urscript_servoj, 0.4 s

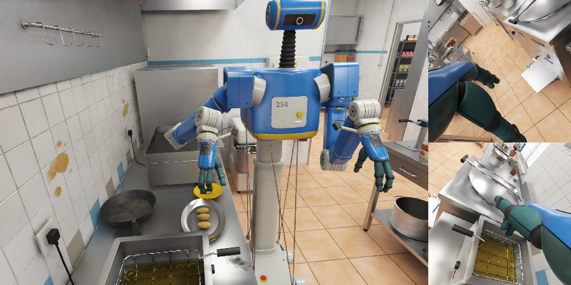R joints -5 53 12 135 40 -89 44, 451 -362 395, 6 7 -100, 95 -30 4, 0, tips 65 96 79, 23 81 105, 5 84 111. L joints 16 -4 -8 136 -10 -115 6, 467 139 401, 0 0 -100, -100 0 0, 96, tips 15 12 123, 21 -106 124, 4 -106 125. Torso joints 848. Base. Camera 1085 -393 793, -93 6 -37, 8 100 -2
servoj([-0.0845, 0.9227, 0.2162, 2.3638, 0.6987, -1.5448, 0.7683]) # right
rq_move(255) # right
set_thumb([0.065, 0.096, 0.079]) # right
set_index([0.023, 0.081, 0.105]) # right
set_middle([0.005, 0.084, 0.111]) # right
servoj([0.2854, -0.0639, -0.1409, 2.3748, -0.1667, -2.0138, 0.1107]) # left
rq_move(0) # left
set_thumb([0.015, 0.012, 0.123]) # left
set_index([0.021, -0.106, 0.124]) # left
set_middle([0.004, -0.106, 0.125]) # left
set_torso([0.848])
set_base([0.000, 0.000, 0.0000])

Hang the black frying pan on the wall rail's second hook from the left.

servoj([-0.3235, 0.8254, 0.4520, 2.2704, 0.6425, -1.3728, 0.7335]) # right
servoj([0.2853, -0.0631, -0.1397, 2.3742, -0.1660, -2.0130, 0.1101]) # left
set_base([0.000, 0.000, -0.0003])
